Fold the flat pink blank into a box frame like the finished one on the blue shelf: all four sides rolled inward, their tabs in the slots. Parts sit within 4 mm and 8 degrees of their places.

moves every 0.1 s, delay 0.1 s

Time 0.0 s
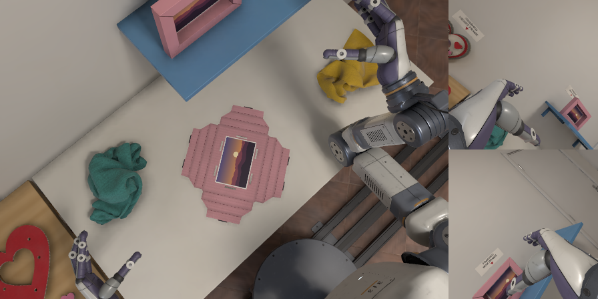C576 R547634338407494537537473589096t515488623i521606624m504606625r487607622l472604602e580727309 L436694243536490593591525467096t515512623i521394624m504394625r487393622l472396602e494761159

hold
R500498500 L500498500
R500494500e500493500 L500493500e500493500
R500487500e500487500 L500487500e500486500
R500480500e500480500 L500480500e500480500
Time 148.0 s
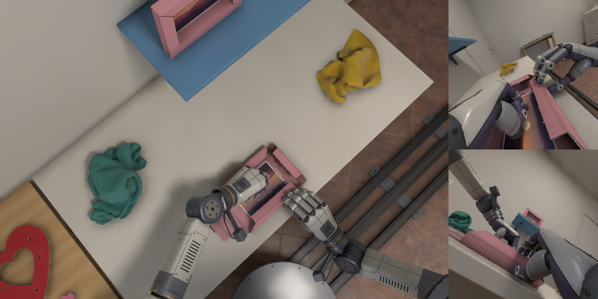C576 R540746273434537565473407526026t515525625i521566626m504566626r488566622l473568609e643708211 L524752283542591507434535434000t521456580i517450624m506456574r490460566l477461560e457699193

R496505506498500498500 Li500502499
R496503507494500494500t501503500i501498499 L502518497i500503499
R496502507492500492500m500498500 L501516497i501504499
R496503506493500493500t500505499i500498500m501499500r500496500l500496500 Li501505498
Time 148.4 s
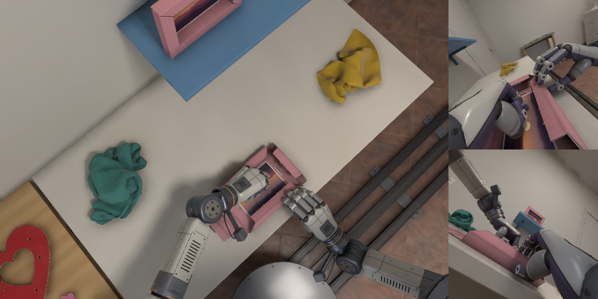C576 R540746273435542563470409530025t515527625i521567625m503567625r488566622l473568609e643708210 L524752283542591507434535434000t521456580i517451624m506456574r490460566l477461560e458699193

Rt500509498i499496499m501498499 L501515496i501506498
Rr500499500 Li500504499
Rr500498499
Li501508497
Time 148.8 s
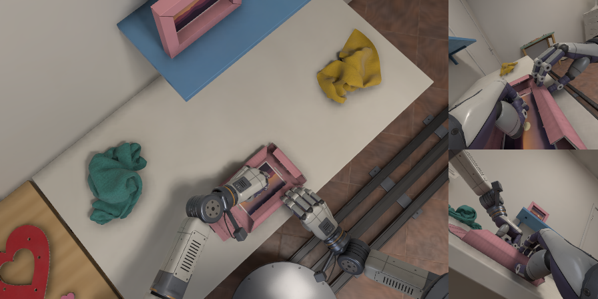C576 R539746273437548561465412534023t515528624i521566625m504567625r487565622l473564609e644706208 L524752283542591506434535434000t521456580i517452625m506456574r490460566l477461560e457699193

hold
L501515497
R499502503499500499500
R500502502498500498500
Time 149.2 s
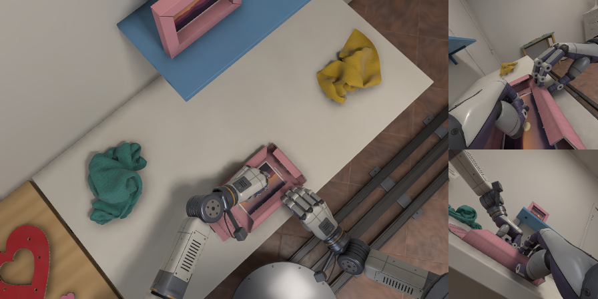C576 R539746273437548561465412534022t515529624i521565625m504568625r487565622l473564609e644706208 L524752284542591506434535434000t521456580i517453624m506456574r490460566l477461560e457699193

R501503501497500497500 Li501506497
R502504500497500497500
R501505500497500497500t500505499m500497500
R501506501497500497500t500502499r500499500 Li501505498
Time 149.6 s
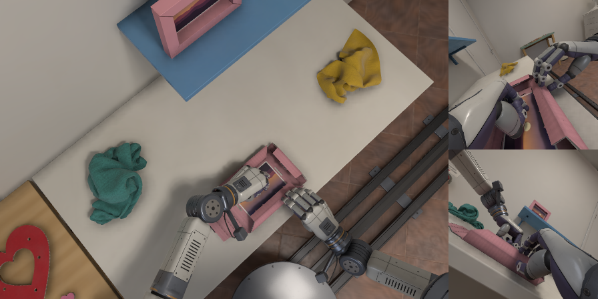C576 R540746273439552560462415536017t515534623i521565625m504568625r487565622l473564609e645705206 L524752284542591506434535434000t521456580i517453624m506456574r490460566l477461560e458699193

Li501504498
Rt500499500m500497499
hold
Li500504499
Rt500501500 Li501510496
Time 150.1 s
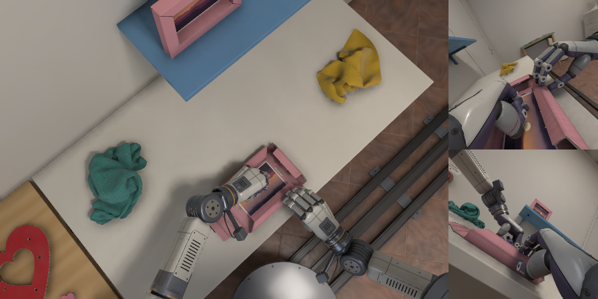C576 R540747273440554559461416537017t515535623i521566625m504569625r487566622l473564609e645705206 L524752284542591506434535434000t521456580i517452624m506456574r490460566l477461560e458699193

R500505502497500498500t500502499i500496499m500496499r500497499 Li501507497
R499505504495501496500 Li502510495
R498505504493501493500
R498506505493500493500t500500501i500497499r500498499 Li502509496
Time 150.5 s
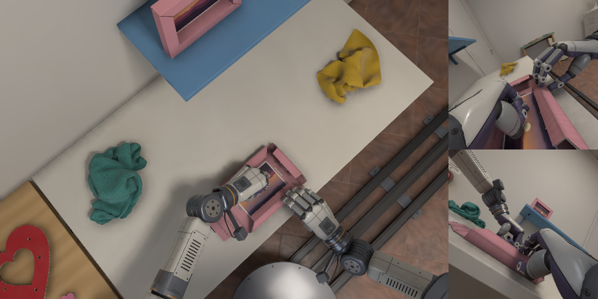C576 R540747273441556558460417539016t515536622i521566625m504569625r487565622l473564609e645705204 L524752284542591506434535434000t521456580i517453624m506456574r490460566l477461560e458699193

R498506504494500494500i500497500
R499506503496500496500
Li501509496
Li501509496
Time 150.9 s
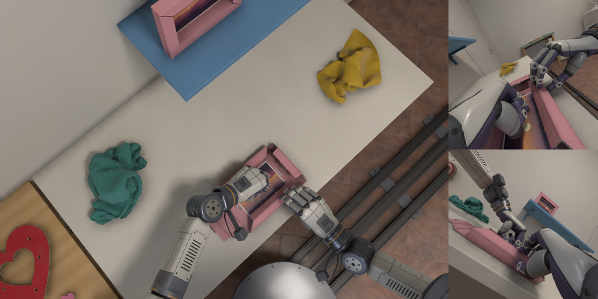C576 R539747274445563554454423544017t516536623i521566625m504569625r487566622l473564609e643705199 L524752283542591506434535434000t521456580i519457622m506456574r490460566l477461560e458699193

Rr501498499
Rt500497500i500498499m500497499 Li501509495
R500507502496500497500t500496500r500499500 Li502507496
R500507501494500495500t499496501i500499500m500497500
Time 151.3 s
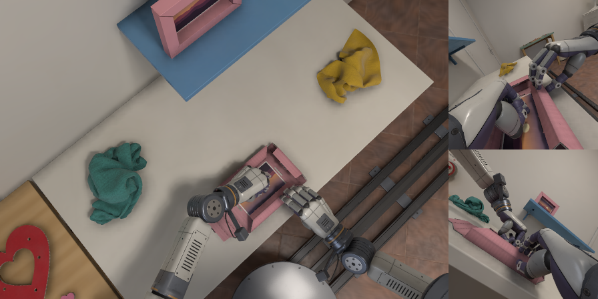C576 R539747274445564554454423544017t516535623i521566625m504569625r488566622l473564609e643705199 L525752283542591506434535434000t521456580i519460621m506456574r490460566l477461560e458699194

R500506501493500493500t500499501i500497500 Li501506497
R501506500494500493500t500505499i500494499m500495499r500497499
R501506500495500495500t500496500i500497499m500494499r500498499l500504500
Rm500493499 Li501505497
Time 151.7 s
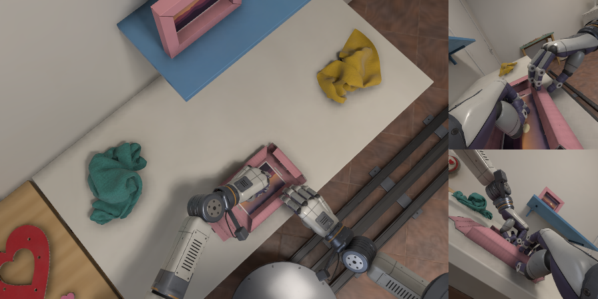C576 R539747274449570550449429548021t515533624i521568626m504570626r487567622l473564609e639706193 L525752283542591506434535434000t521456580i519460621m506456574r490460566l477461560e458699194

Ri500496499m500492499r501499499
Ri500495499m500491498 Li501505498
Ri500494499m500490498
R500507501497500498500i500493499m500489498 Li501504498
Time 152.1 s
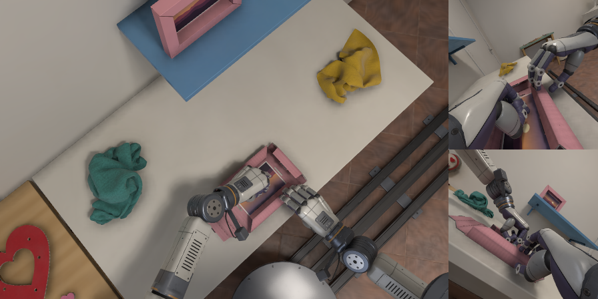C576 R540747273450572549448430550027t515528624i521569626m504571626r488565621l473568609e638706191 L525752283542591505434535434000t521456580i519460621m506456574r490460566l477461560e458699194

R500508501496500497500i500493499m500488497
R500508501495500496500i500492499m500487497 L499514498i501504498
R500509501494500495500m500487496 L499511498i500503498
R500509501494500495500i500492498m500486496 L499510498i500502498
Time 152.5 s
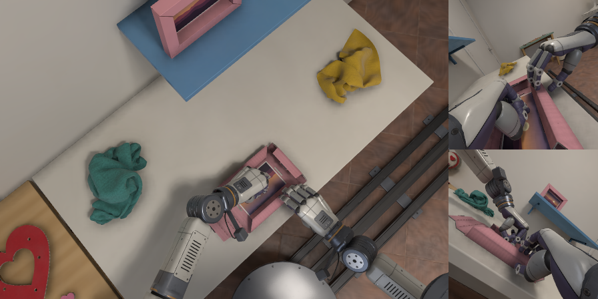C576 R539747274452574547447432551025t515528624i521567626m504570627r488565621l473568609e636706188 L524752283542591505434534434000t521458581i519459622m506456574r490460566l477461560e457699193

R501508500 Li499500500
Rm501486495 Li499499500
R502508499498500498500m501486495
Li499499500
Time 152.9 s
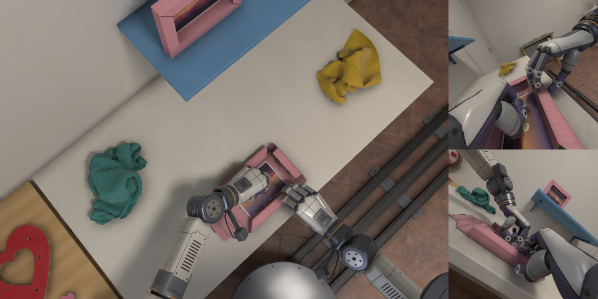C576 R539747274454577545445436553023t515528624i521565626m504567626r488566621l473568609e631707184 L524752283542591505433534434000t521456580i518458622m506456574r490460566l477461560e457699193

Ri499495498
hold
Li499501500
Ri500499499
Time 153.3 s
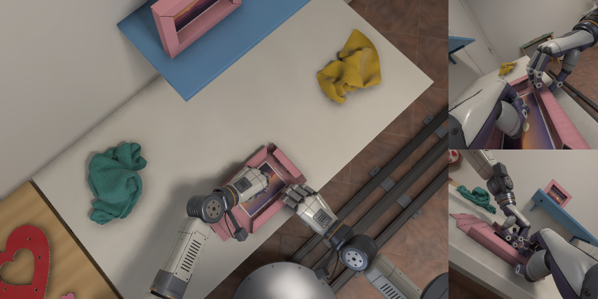C576 R539747274455577545445436554020t515528624i521562624m504564625r488566621l473568609e631707183 L524752283542591505433534434000t521456580i518457622m506456574r490460566l477461560e457699193

Ri500499500 Li500501499
Ri500501501m500492497
hold
Ri500502501m500493497
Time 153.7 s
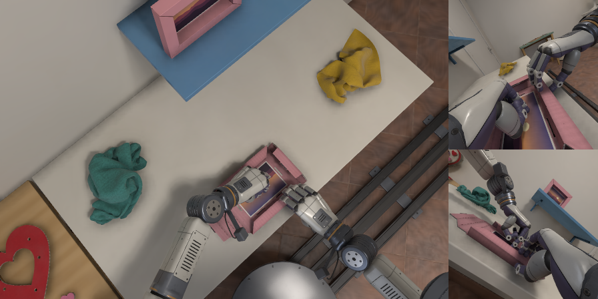C576 R539748274455577545444436554019t515528624i521562624m504563625r488566621l473568609e631707183 L525752283542591505433534434000t521456580i518457622m506456574r490460566l477461560e457699193

Li499501500
R500506502497500497500i500503500e486504489
R499505503495500496500m500493498 Li500502499
R498504503495500496500i501503501m500493498 Li500503498
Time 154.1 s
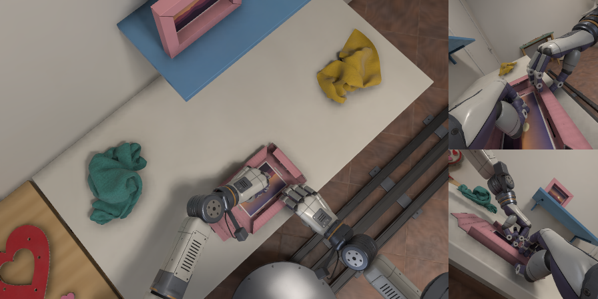C576 R539748274456579543443438555020t515528624i521563625m504564624r488566621l473568609e629708182 L525752283542591505433534434000t521456580i518458622m506456574r490460566l477461560e457699193

R499505503496500496500i501503501m500494498
Ri500501501m500496499
Rt500501501 Li500503499
Ri500499500m500497500 Li500504499
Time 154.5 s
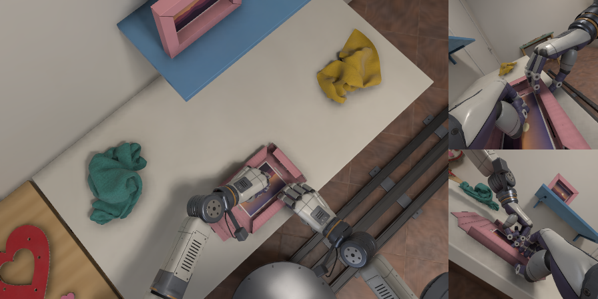C576 R539748274459582540441442557022t515528624i521566626m504563624r488566621l473568609e622710178 L525752283542591505433534434000t521456580i518457622m506456574r490460566l477461560e457699193

Li501505498
Li501506497
R500505502t500500499i500499499m501498499
Rm501498500e498501500
Re498501500
R500504501m500499501e499501500
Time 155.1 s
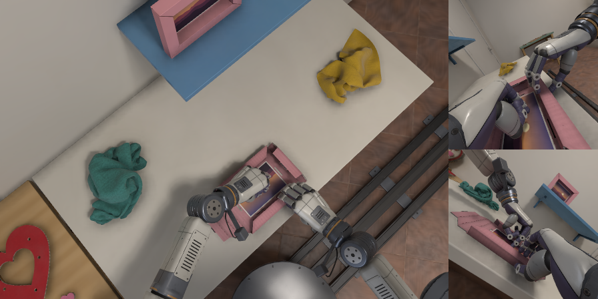C576 R539748274459582540441442557021t515528624i521566625m505563624r488566621l473568609e621710178 L525752283542591505433534434000t521456580i518459622m506456574r490460566l477461560e457699193

Re499501500
Rm499500500e499501500
R499501501500500500500m499500500 L499501501500500500500
hold
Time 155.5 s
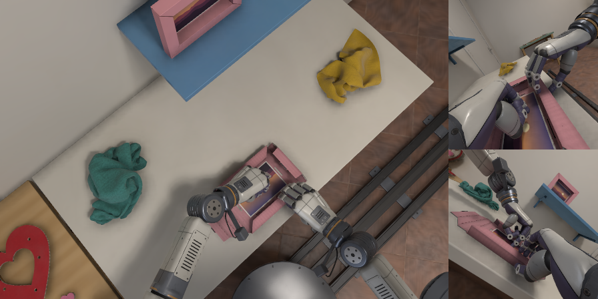C576 R539748274459582540441442557022t515528624i521565625m504564625r488566621l473568609e621710178 L525752283542591505433534434000t521456580i518459622m506456574r490460566l477461560e457699194

R500501501m500500501
Rm500500501 Li499495503
Ri500500501 Li498493503
Rm500501501
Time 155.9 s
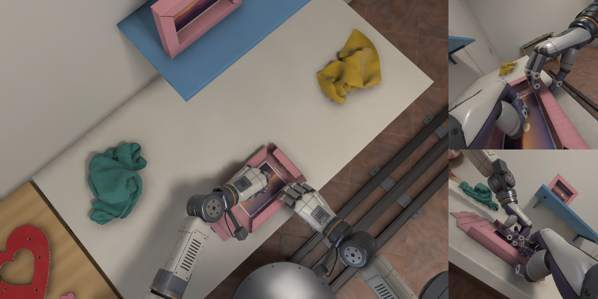C576 R539747274459581541441442556022t515528624i521565625m504564625r488566621l473568609e622710177 L524752283542591505434534434000t521456580i519462620m506456574r490460566l477461560e457699193

hold
Ri499500500 Li499496502
Li499495502
R500505501499500499500 L500503500i499495502
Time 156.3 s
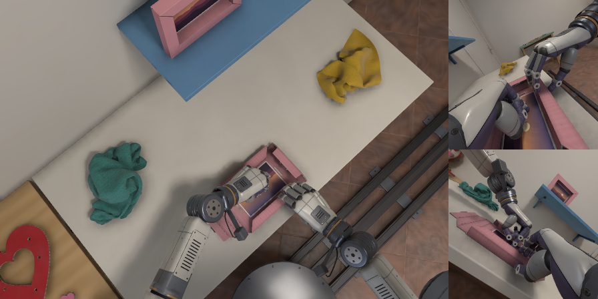C576 R539747274459581541441442556022t515528624i521565626m504565625r488566621l473568609e622710177 L524752283542591505433534434000t521457580i518456623m506456574r490460566l477461560e457699193

R500507502497500499500m499501501 L500507500499500501500
R500508503497500498500e495504502 L500510499
R500507503497500498500e497503502
R500506503i501498499e498503502
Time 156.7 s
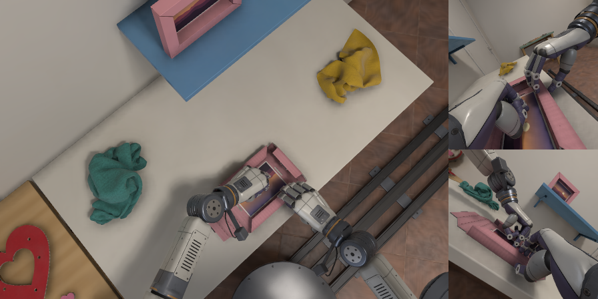C576 R539748275459582539441443557023t515528624i520566626m504566626r488566621l473568609e620710178 L524752283541591505433534434000t521456580i517453624m506456574r490460566l477461560e457699194

Rm500499500e498502501
hold
hold
R501506501m500499501e503500502
R502506500e507499504
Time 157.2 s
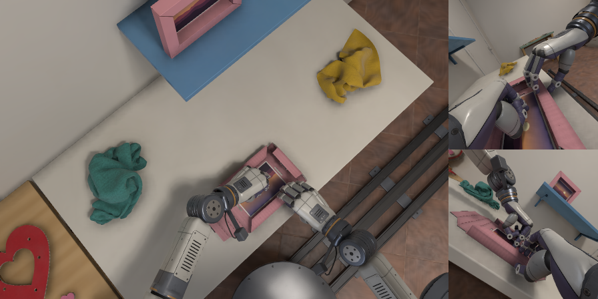C576 R538748275460583539440444558023t515528624i521566625m504566625r488566621l473568609e620711178 L524752283541591506434534434000t521456580i517452624m506456574r490460566l477461560e457699193

R503507500e509498504
R502507500499500500500e508498504
R502507500m500497500e505498503
Ri500498500e502499501
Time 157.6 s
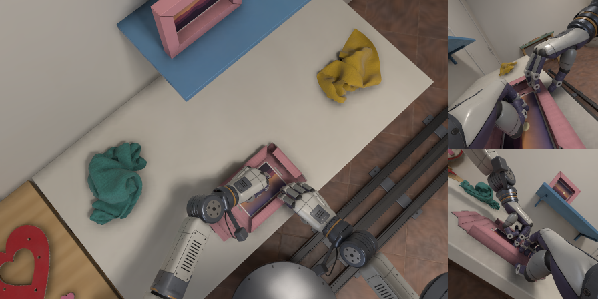C576 R539748274460583539441444557024t515528624i521566625m504568626r488566621l473568609e623710179 L524752283541591506434534434000t521456580i517452624m506456574r490460566l477461560e457699193

Ri499497500m500495499 Li499497501
hold
hold
Ri500497499m500494498
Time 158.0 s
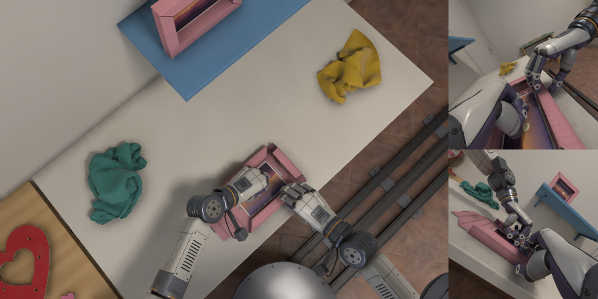C576 R539748274459582539441443557024t515528624i521566626m504568626r488566621l473568609e624710180 L524752283541591506434534434000t521456580i517452625m506456574r490460566l477461560e457699193

L501510500
Ri500497499m500493498
R502507500
R502508500
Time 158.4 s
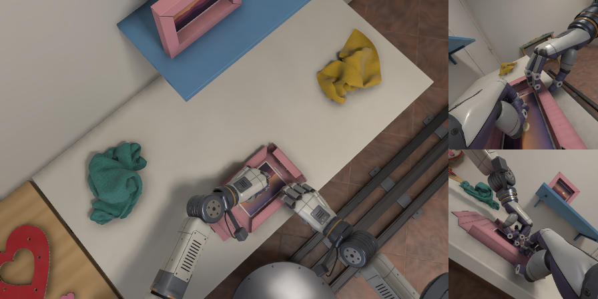C576 R539748274459582539441443557023t515528624i521565625m504567626r488566621l473568609e624710180 L524752283541591506434534434000t521456580i517452624m506456574r490460566l477461560e457699193

R502508499m500493499
R503508499
Rm500492498
hold
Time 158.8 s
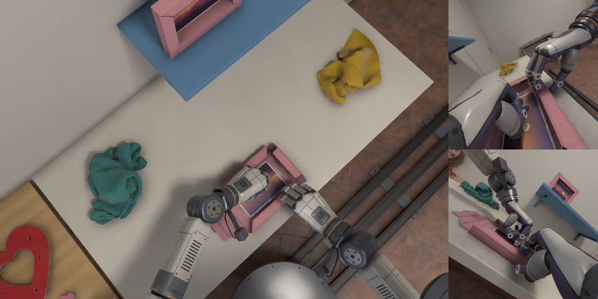C576 R539748274459582540441443557023t515528624i521566625m504567626r488566621l473568609e625709180 L524752283541591506434534434000t521456580i517452624m506456574r490460566l477461560e457699193

Rm501491498
Rm501491498
hold
hold
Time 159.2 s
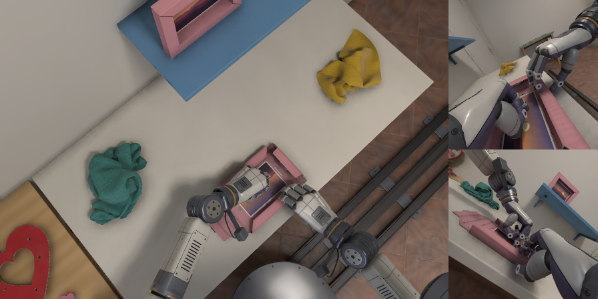C576 R540748274459582540441443557023t515528624i521565625m504567626r488566621l473568609e625709180 L524752283541591506434534434000t521456580i517452624m506456574r490460566l477461560e457699193

Rm500491497
Ri500498500
Rm500490497
R501507501
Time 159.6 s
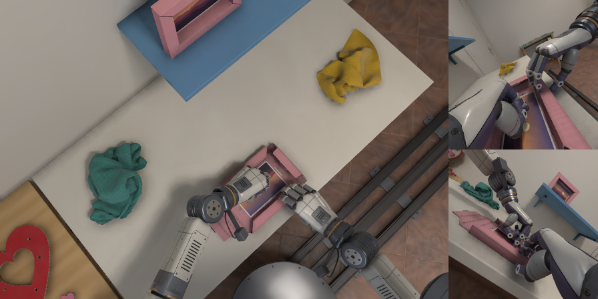C576 R540748274459582540441443557022t515528624i521565625m504566625r488566621l473568609e625709180 L524752283541591506434534434000t521456580i517452624m506456574r490460566l477461560e457699193

R501506501
R501505501
hold
Ri501500500
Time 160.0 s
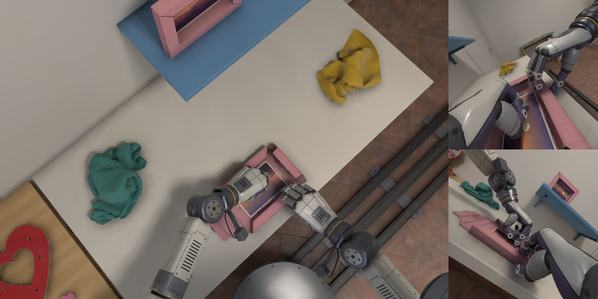C576 R540748274459582539441443557021t515528624i521564625m504565625r488566621l473568609e625709180 L524752283541591506434534434000t521456580i517452624m506456574r490460566l477461560e457699193

R501506501i500501500 Li499496501
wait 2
R500507502i500502500 Li499495501
R500508502m500493497
R500509503i500502501 Li499494502
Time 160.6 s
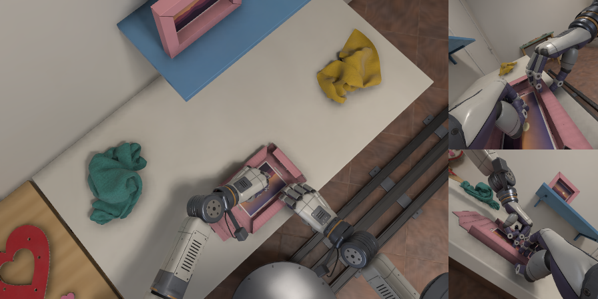C576 R539748274459582539441443557021t515528624i521564625m504564625r488566621l473568609e625709180 L524752283541591505433534434000t521456580i517453624m506456574r490460566l477461560e457699193

R500510503m500494498 Li499495501
Rm500494499 Li499494502
Rm500495500 Li499496501
Rm500496501 Li499493502
